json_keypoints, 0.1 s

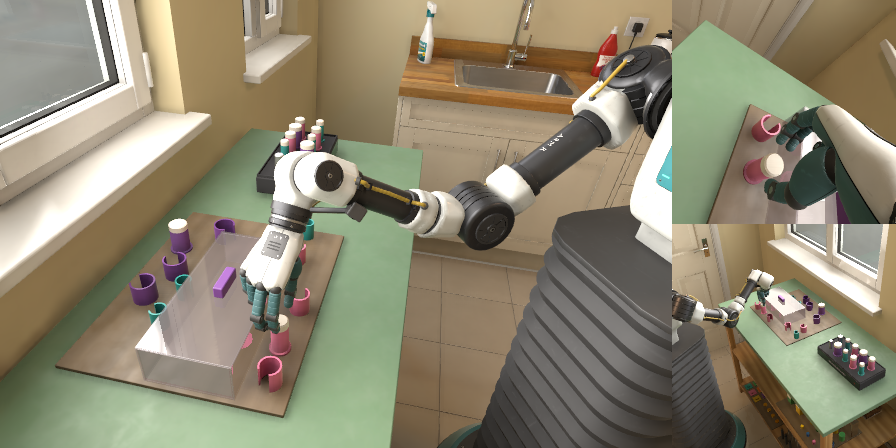R 626 -128 92, 0 0 -100, 62 78 1, 43, tips 15 18 124, 24 76 125, 6 76 125, -10 40 66, -21 39 60. Base. Camera 706 400 616, -25 -80 -55, -96 27 5
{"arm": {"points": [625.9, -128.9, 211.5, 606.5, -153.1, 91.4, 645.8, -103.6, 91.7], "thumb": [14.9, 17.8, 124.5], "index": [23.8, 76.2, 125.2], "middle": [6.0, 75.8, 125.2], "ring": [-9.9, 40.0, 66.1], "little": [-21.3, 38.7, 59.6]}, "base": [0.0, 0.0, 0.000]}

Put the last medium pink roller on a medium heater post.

{"arm": {"points": [626.0, -129.7, 192.7, 609.5, -150.3, 72.6, 643.0, -108.1, 72.9], "thumb": [14.9, 22.8, 124.5], "index": [23.8, 71.2, 125.2], "middle": [6.0, 70.8, 125.2], "ring": [-10.0, 40.0, 65.9], "little": [-20.6, 38.8, 59.1]}}
